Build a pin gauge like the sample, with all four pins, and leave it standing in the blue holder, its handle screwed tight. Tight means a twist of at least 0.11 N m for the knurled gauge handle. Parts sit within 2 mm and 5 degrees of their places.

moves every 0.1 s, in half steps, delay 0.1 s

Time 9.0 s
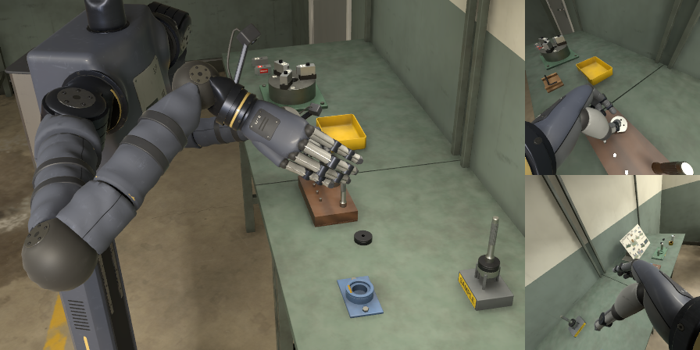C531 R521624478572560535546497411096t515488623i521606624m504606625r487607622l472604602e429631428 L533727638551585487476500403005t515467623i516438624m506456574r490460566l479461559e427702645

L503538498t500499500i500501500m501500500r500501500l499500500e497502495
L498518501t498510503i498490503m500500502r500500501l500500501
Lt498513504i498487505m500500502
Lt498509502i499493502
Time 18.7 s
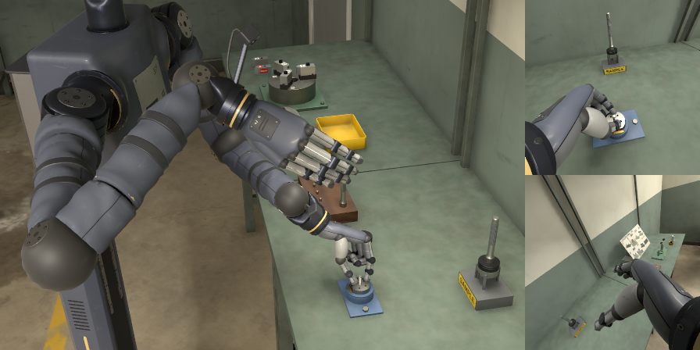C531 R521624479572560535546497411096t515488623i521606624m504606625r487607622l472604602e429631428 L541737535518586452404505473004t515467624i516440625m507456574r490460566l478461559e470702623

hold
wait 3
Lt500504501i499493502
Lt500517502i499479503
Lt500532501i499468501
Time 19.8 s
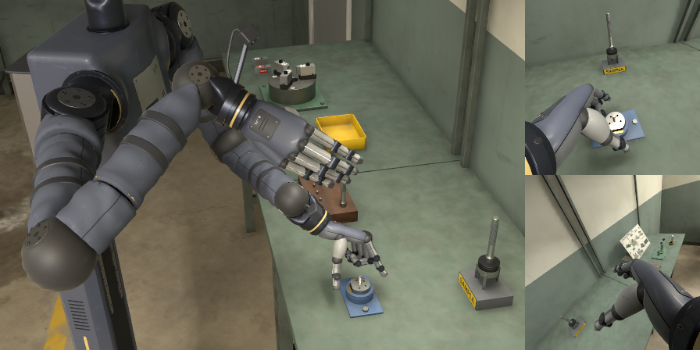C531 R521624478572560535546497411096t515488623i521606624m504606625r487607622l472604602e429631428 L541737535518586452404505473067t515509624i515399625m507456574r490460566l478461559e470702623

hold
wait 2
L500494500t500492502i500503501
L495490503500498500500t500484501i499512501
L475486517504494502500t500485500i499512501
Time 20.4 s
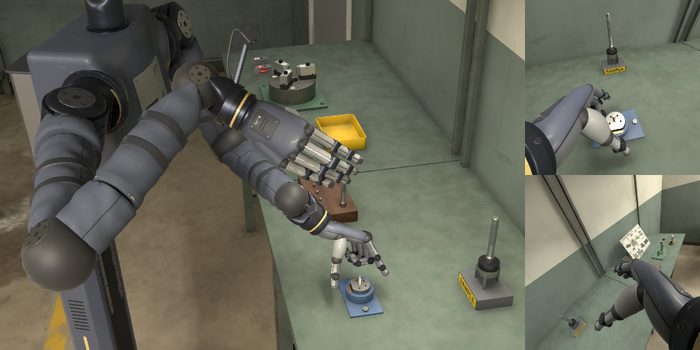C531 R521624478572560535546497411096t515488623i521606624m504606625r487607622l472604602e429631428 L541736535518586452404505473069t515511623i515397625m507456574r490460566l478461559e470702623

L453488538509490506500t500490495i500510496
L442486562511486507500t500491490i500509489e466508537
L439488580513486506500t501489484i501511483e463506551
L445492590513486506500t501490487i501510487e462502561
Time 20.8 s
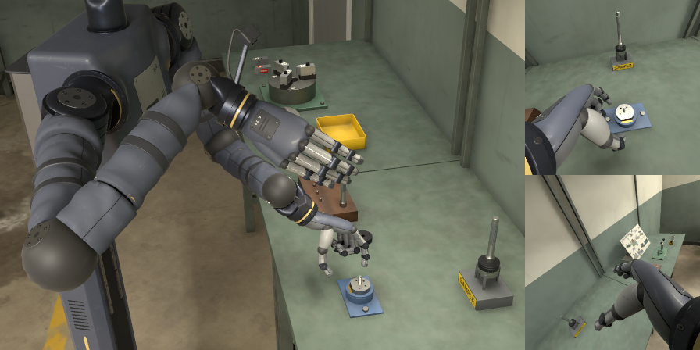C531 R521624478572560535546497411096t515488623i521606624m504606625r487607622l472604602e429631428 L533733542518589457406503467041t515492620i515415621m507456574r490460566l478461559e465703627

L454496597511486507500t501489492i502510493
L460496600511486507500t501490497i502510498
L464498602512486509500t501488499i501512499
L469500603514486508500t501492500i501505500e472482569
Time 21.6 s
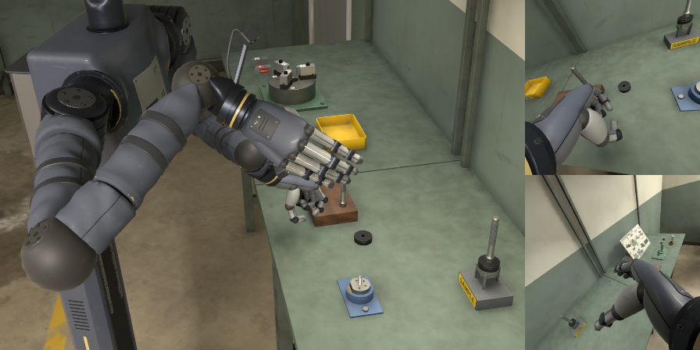C531 R521624479572560535546497411096t515488623i521606624m504606625r487607622l472604602e429631428 L517732586516596477414502449007t518469607i518437608m507457574r490460566l478461559e451698656

L488506606513488506500t500502500i500501500
L492508606511486507500t500497499i500502499m500500499r500499499l500500499
L497508605511486507500t500497500i500500501m499500500r500500501l501500500
L504510606512486509500t500498500i500502500r500499500e494450555
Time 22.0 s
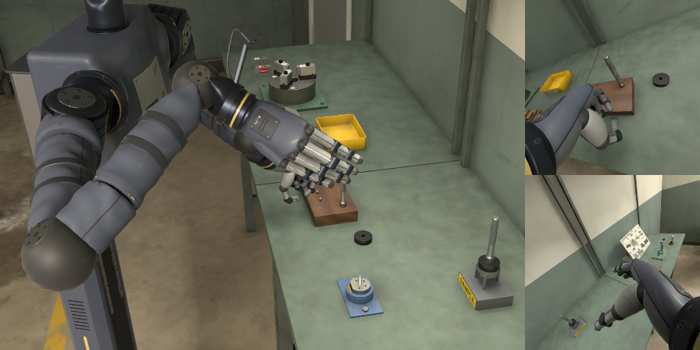C531 R521624479572560535546497411096t515488623i521606624m504606625r487607622l472604602e429631428 L514733606514598486419503442009t517471606i518438607m507457574r490460566l478461559e446689670

L510512604514486508500t500498501i500500501m500500501r500500501l500500501e502448553
L519514603513486506500
L526514596511486507500t500499500i500499500
L529514574511486507500
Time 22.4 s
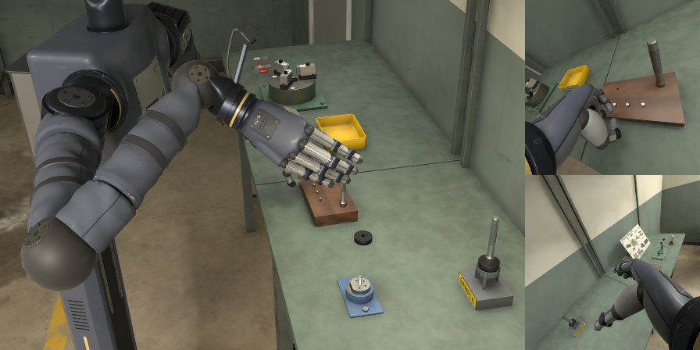C531 R521624479572560535546497411096t515488623i521606624m504606625r487607622l472604602e429630428 L516736632509600497426505433005t517468607i518439608m506457574r490460566l479461560e445678681

L528512546513488506500
L518510522
L506508506503498501500
hold
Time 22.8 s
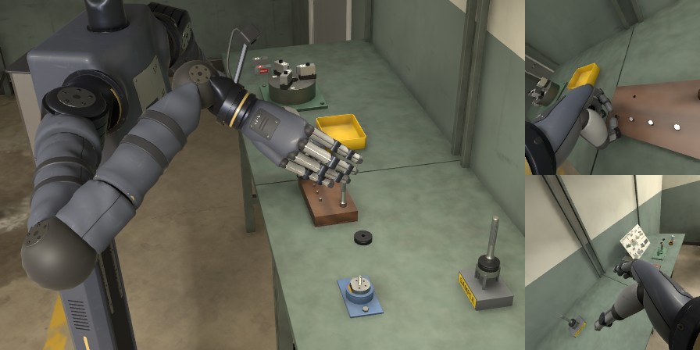C531 R521624479572560535546497411096t515488623i521606624m504606625r487607622l472604602e429631428 L521739643505600504431506428005t517467606i518438608m506457574r490460566l478461560e448677682

hold
hold
hold
hold
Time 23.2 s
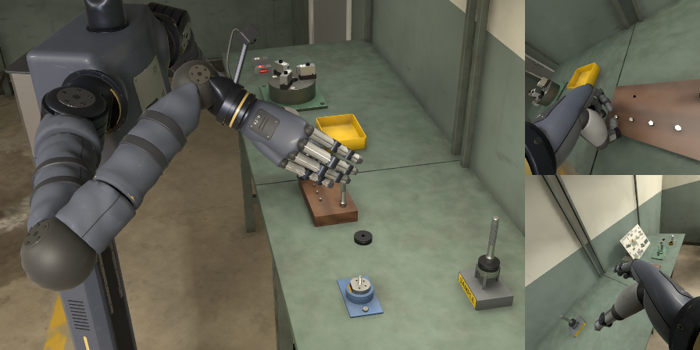C531 R521624479572560535546497411096t515488623i521606624m504606625r487607622l472604602e429631428 L521739644505600505431507428005t517467606i518438608m506457574r490460566l478461560e448678682

L500510500
L500518500
L498518501
L500514500
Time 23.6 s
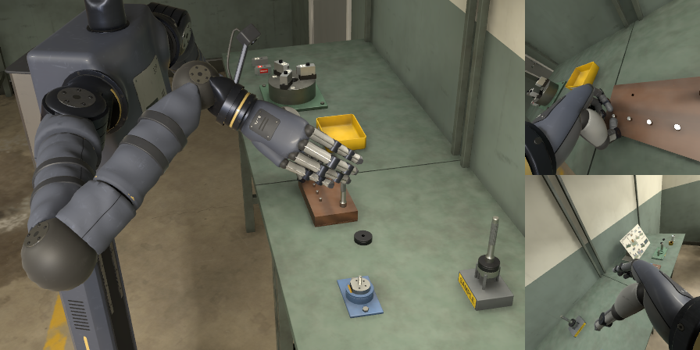C531 R521624479572560535546497411096t515488623i521606624m504606625r487607622l472604602e429631428 L521741644505600505431507428005t517467606i518438608m506457574r490460566l478461560e447678681

hold
L500502500
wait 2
Lt500496500i500505500
hold
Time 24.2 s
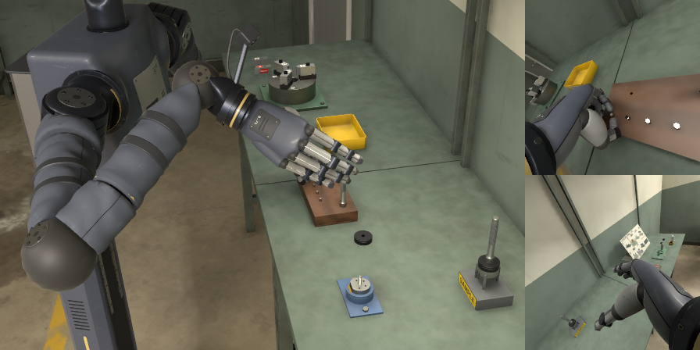C531 R521624479572560535546497411096t515488623i521606624m504606625r487607622l472604602e429631428 L521743644505600505431507428005t517467606i518438608m506457574r490460566l478461560e447679681

Lt500496500i500505500
Li501505500
Li501505500
Lt500502499i500501499
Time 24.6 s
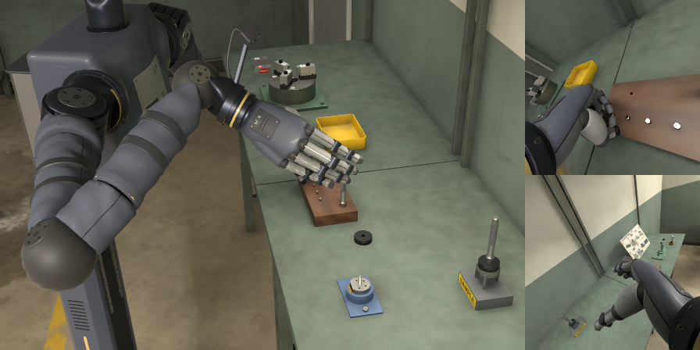C531 R521624479572560535546497411096t515488623i521606624m504606625r487607622l472604602e429631428 L521743644505600505431507428000t517463606i518444608m506457574r490460566l478461560e447679681

Lt501499498i501503497m500500498r500500498l501500498
Lt501496497i501504496m500500497r500500497
Lm500500497r500500497l501500497
Lt500495498i500505498m500500497r500500497
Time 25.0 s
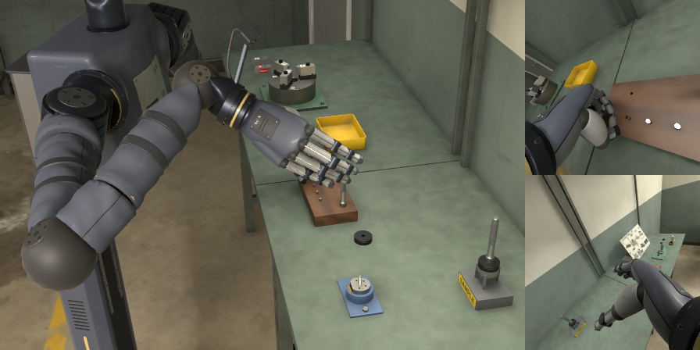C531 R521624479572560535546497411096t515488623i521606624m504606625r487607622l472604602e429631428 L521743644505600505431507428000t518464606i519445607m506457573r490460565l479461559e447679681

Lm500500497r500500497l501500497
Lm500500497r500500497
Lm500500497r500500497l500500498
L499494498m500500497r500500497l500500498
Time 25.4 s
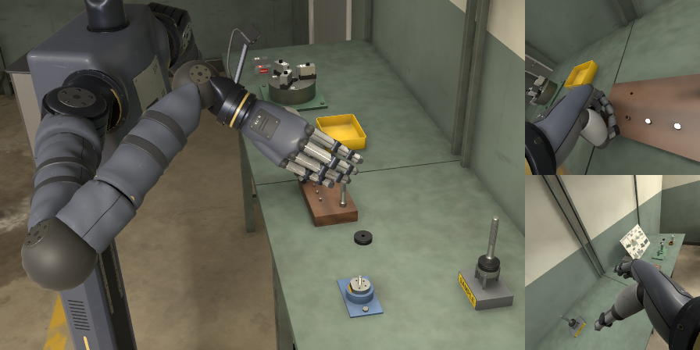C531 R521624479572560535546497411096t515488623i521606624m504606625r487607622l472604602e429631428 L521743644505600505431507428000t517463605i519445608m507456569r490460561l479461555e447679681

L499484498m500500497l500500498
L499470498e509488511
L500458500t501496498m500499498r499499498l500499499
L495452489
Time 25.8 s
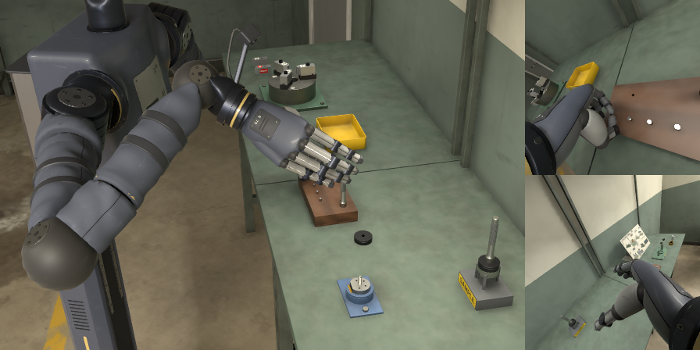C531 R521624479572560535546497411096t515488623i521606624m504606625r487607622l472604602e429631428 L521740643505600505431507428000t517463605i519445608m507456565r491460558l479461553e448678682

L490450469
L489454444t501495498i501506497m500499499r500498499l500499499
L494456422
L499462407e544556433
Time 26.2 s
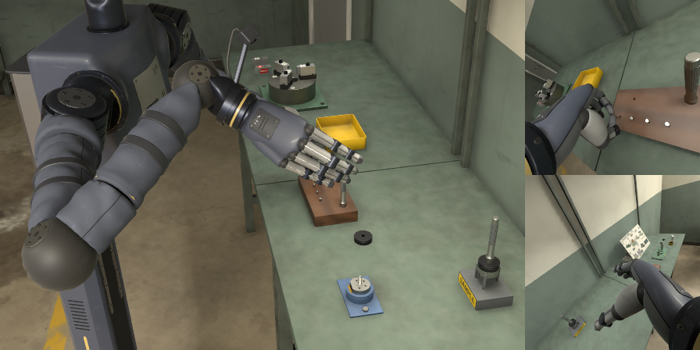C531 R521624479572560535546497411096t515488623i521606624m504606625r487607622l472604602e429631428 L520730637505600505431507428000t518463605i519446608m507455563r490459557l478459552e450679680

L502472400e550558420
L505480398500504500500e549552416
L510486398500514500500e548540421
L513492398500520500500e544530426
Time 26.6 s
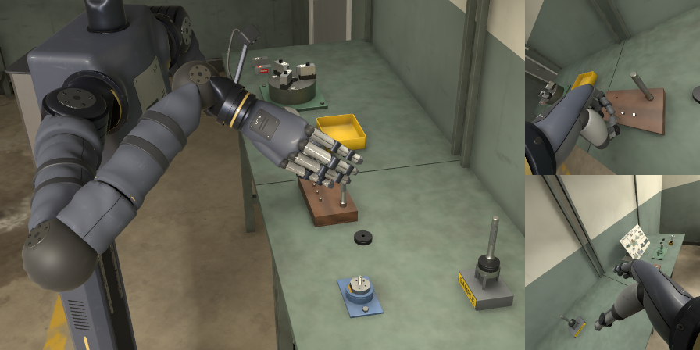C531 R521624478572560535546497411096t515488623i521606624m504606625r487607622l472604602e429631428 L520723616505600505431507428000t518463606i519446608m507455563r490458556l478459551e459691664

L513496398498522501500e538526425
L515498399498522501500
L517502398500522500500
L520504399500522500500
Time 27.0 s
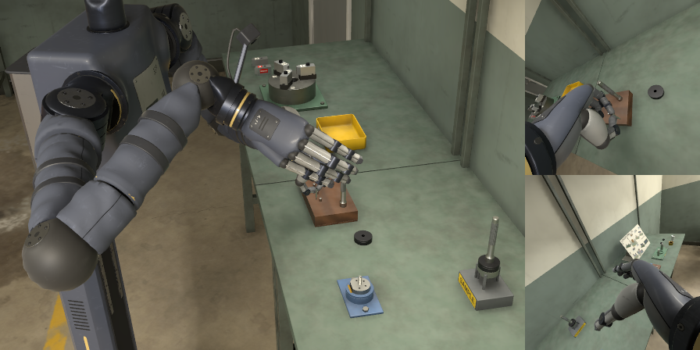C531 R521624479572560535546497411096t515488623i521606624m504606625r487607622l472604602e429631428 L523722594505600504420507440000t518463606i519446608m507455563r490458556l478459551e468697648

L522506398500522500500
L523508399500522500500
L524510401497522499500e533496435
L527512403497522499500e532492438
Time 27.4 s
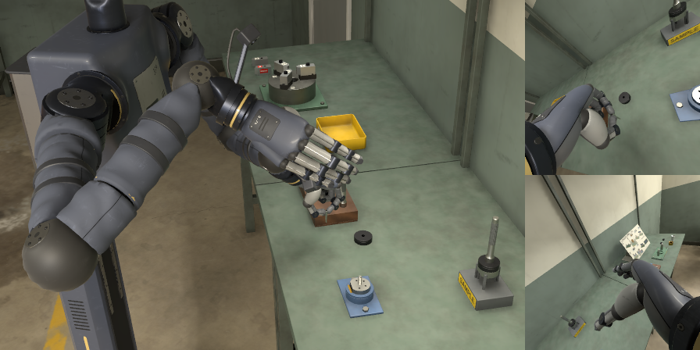C531 R521624478572560535546497411096t515488623i521606624m504606625r487607622l472604602e429631428 L526723575506600504413507452000t518463606i519446608m507455563r490458556l478459551e475699631

L530514404498522501500e528490436
L533518405500522500500e526486435
L537520407499522498500e525484438
L536520421497522499500e522484451
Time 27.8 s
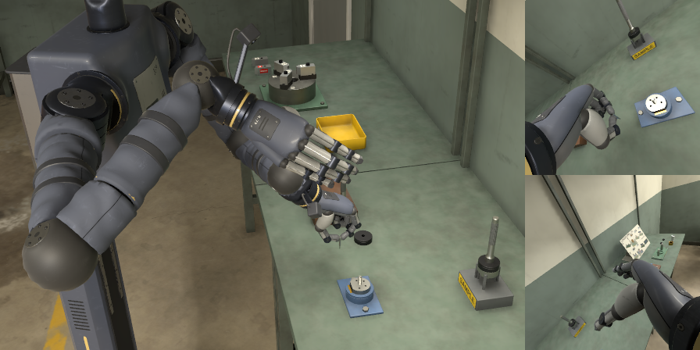C531 R521624479572560535546497411096t515488623i521606624m504606625r487607622l472604602e429631428 L532726553506600503406506467000t518463606i519446608m507455563r490458556l478459551e481697617

L532518445498522501500
L523520472497516499500
L511528491497508499500
L503526501
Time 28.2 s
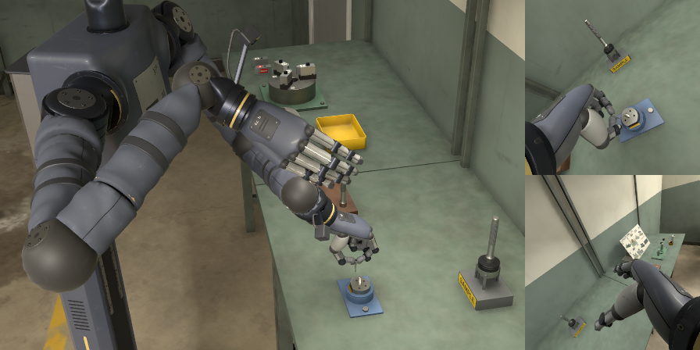C531 R521624478572560535546497411096t515488623i521606624m504606625r487607622l472604602e429631428 L540731538506600502402506483000t518463606i519446608m507455563r490458556l478459551e485694609

L499518503
hold
hold
hold
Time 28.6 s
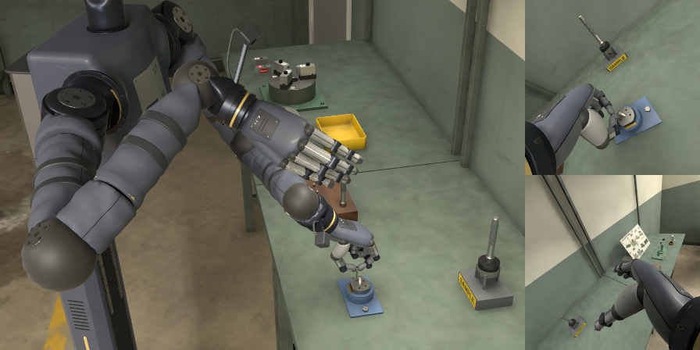C531 R521624479572560535546497411096t515488623i521606624m504606625r487607622l472604602e429631428 L540735538506600501402506484000t518463606i519446608m507455563r490458556l478459551e484694609

hold
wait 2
L499504503
L500506504
hold
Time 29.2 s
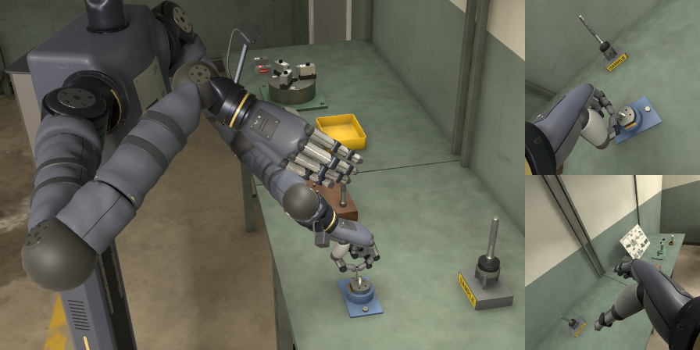C531 R521624478572560535546497411096t515488623i521606624m504606625r487607622l472604602e429631428 L540735538506600501402506484000t518463606i519446608m507455563r490458556l478459551e484695610

hold
L500500500
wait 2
L500506500
L500512500
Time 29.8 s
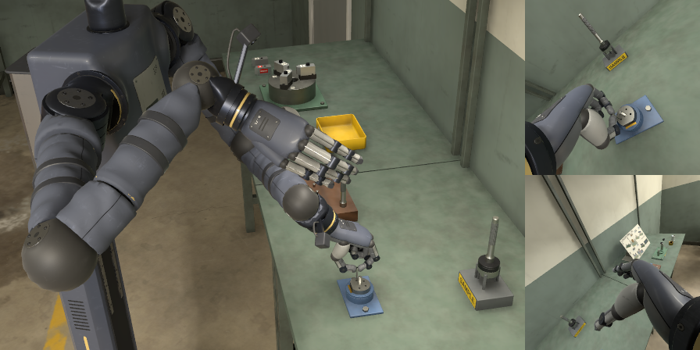C531 R521624478572560535546497411096t515488623i521606624m504606625r487607622l472604602e429631428 L540736538506600501402506484000t518463606i519446608m507455563r490458556l478459551e484695610

L498518501
L497520499
L499522498
L500520500
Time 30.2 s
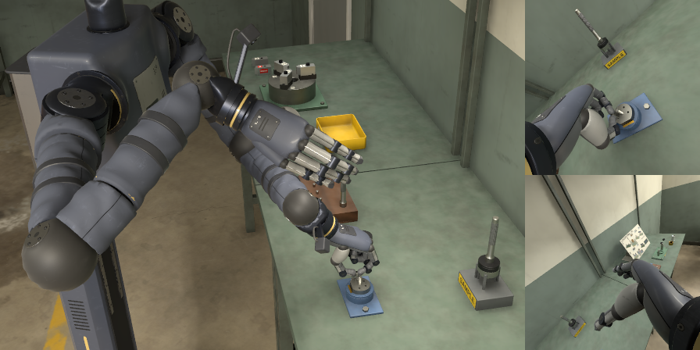C531 R521624479572560535546497411096t515488623i521606624m504606625r487607622l472604602e429631428 L540739538506600501402506484000t518463606i519446608m507455563r490458556l478459551e483695610

L500512500
L500504500
hold
hold
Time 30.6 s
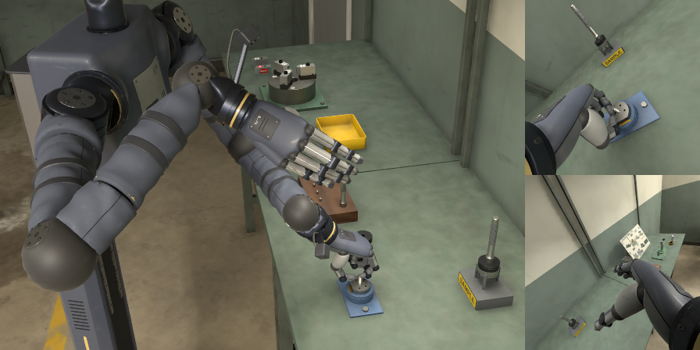C531 R521624479572560535546497411096t515488623i521606624m504606625r487607622l472604602e429631428 L540742538506600501402506484000t518463606i519446608m507455563r490458556l478459551e482696609

Lt500498499i501503498
Lt499500500i500501500
Lt500502500i500498500
Lt500503500i499497500
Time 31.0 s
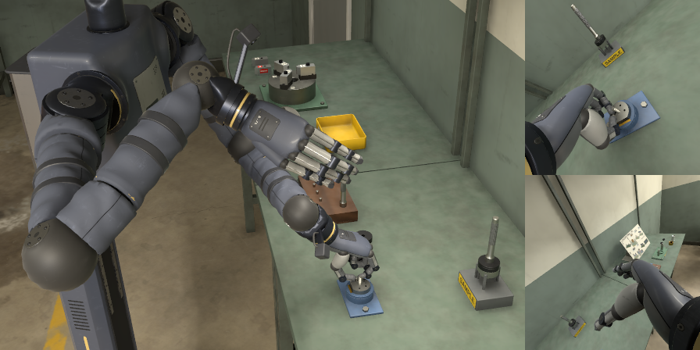C531 R521624478572560535546497411096t515488623i521606624m504606625r487607622l472604602e429631428 L540742538506600501402506484000t518464606i519446608m507455563r490458556l478459551e482696609

Lt501504501i500496500
Lt500503500i499496500m500500501
Lt500501500i500496500m500501505r500502503l501502502
Lm500500506r500502506l500502505
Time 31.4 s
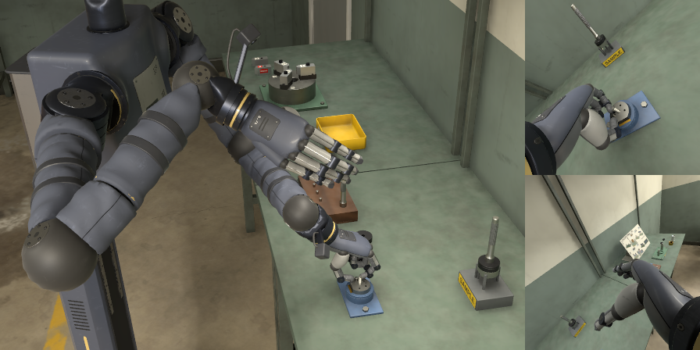C531 R521624478572560535546497411096t515488623i521606624m504606625r487607622l472604602e429631428 L540742538506600501402506484005t518468606i518441608m507455563r490458556l478459551e482696609

Lm500500506r500501505
L498498501m500501505r500500503l500500503
L498484501m500501504r500500502l501500502
L498462501m500501503r500500502
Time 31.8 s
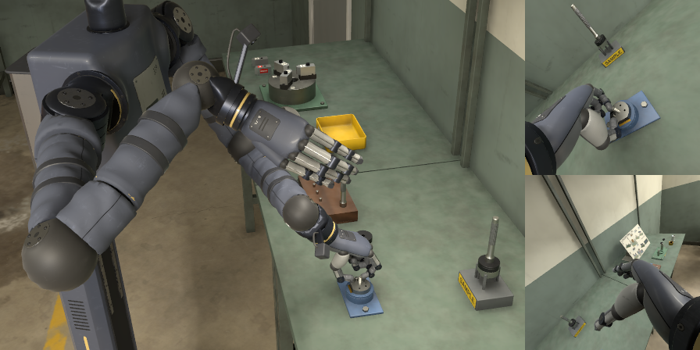C531 R521624478572560535546497411096t515488623i521606624m504606625r487607622l472604602e429631428 L540742538506600501402506484006t518468606i518439608m507456571r490460562l478461556e482696609

L486454508r500500502l500500502e508496514
L462466526r500500502l500500502
L445482548r500500502
L438490571
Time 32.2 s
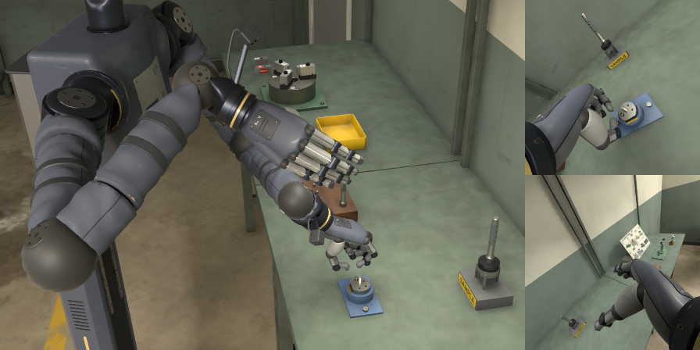C531 R522624478572560535546497411096t515488623i521606624m504606625r487607622l472604602e429631428 L536734541507600501402507484005t518468606i518439608m507457574r490460564l478461558e483696613

L441490588500498500500r500500501
L449494597e470504596
L458498601
L464500602
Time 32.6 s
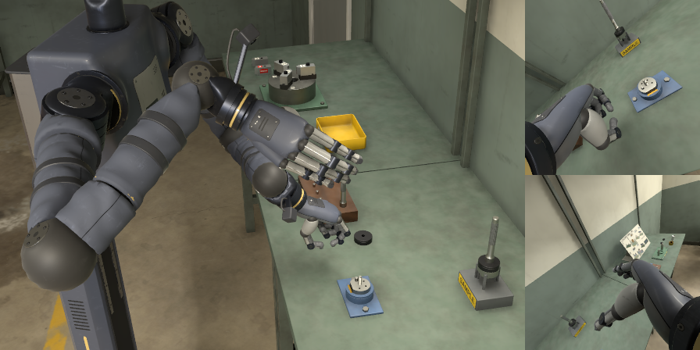C531 R521624479572560535546497411096t515488623i521606624m504606625r487607622l472604602e429631428 L525732555507600501402507483005t518468606i518439608m507457574r490460566l479461559e475699631

L469502603
L473504606e468468604
L479504607e471456605
L484506608501498502500e469446603
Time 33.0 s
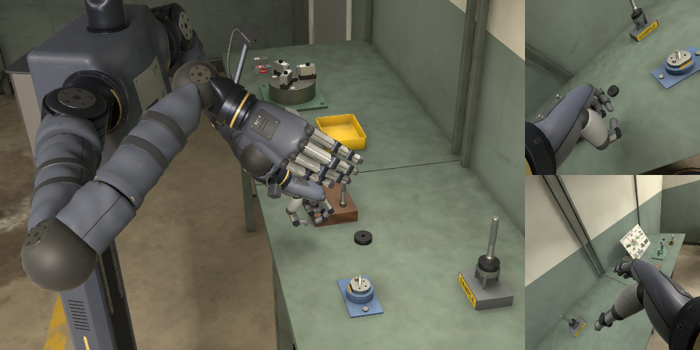C531 R521624478572560535546497411096t515488623i521606624m504606625r487607622l472604602e429631428 L518732577507600501402507483005t518468606i518439608m507457574r490460566l479461559e468694654

L489506608e470436600
L493508607e473424597
L500510608e477414589
L505512607e483408579
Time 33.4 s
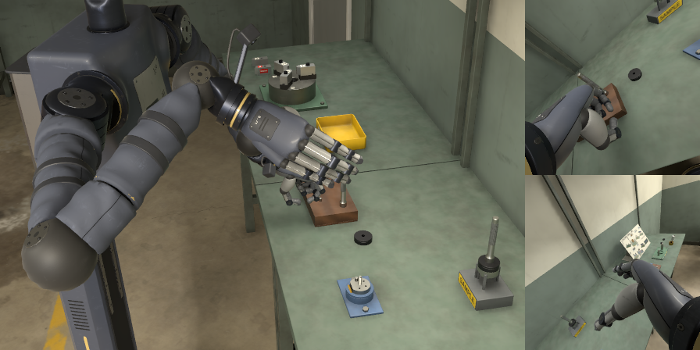C531 R521624479572560535546497411096t515488623i521606624m504606625r487607622l472604602e429631428 L515733601506600501402506482005t518468606i518439608m507457574r490460566l479461559e462681676

L515514605500498500500e489408566
L526516604e496412551
L532516586
L532514560
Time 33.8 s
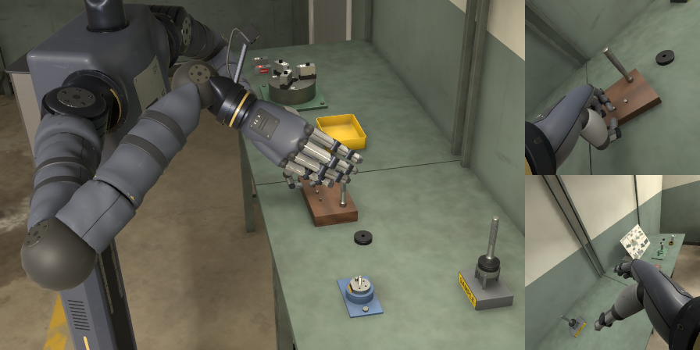C531 R521624479572560535546497411096t515488623i521606624m504606625r487607622l472604602e429631428 L517736624506600501402506482005t518468606i518439608m507457574r490460566l479461559e459661691

L523510533
L510508513
L501508502
hold
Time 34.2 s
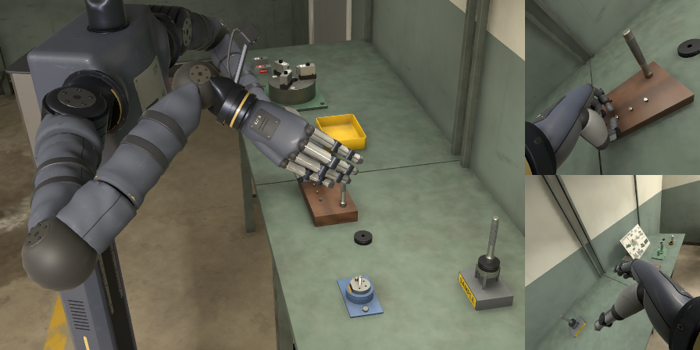C531 R521624479572560535546497411096t515488623i521606624m504606625r487607622l472604602e429631428 L523739635506600501402506482005t518468606i518439608m507457574r490460566l479461559e460656693

hold
hold
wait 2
L502508499
L502516499
